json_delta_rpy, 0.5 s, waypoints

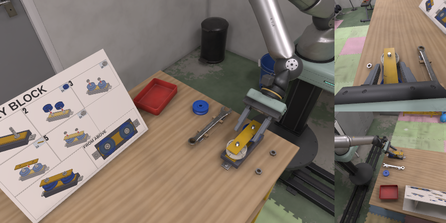R 625 36 73, 81 1 -59, 1 -100 0, 50. Camera 1095 220 662, -46 -52 -72, -70 71 -6

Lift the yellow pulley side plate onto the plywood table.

{"arm": {"position": {"x": 0.3, "y": 0.1, "z": 1.7}, "grip": 0.22}}
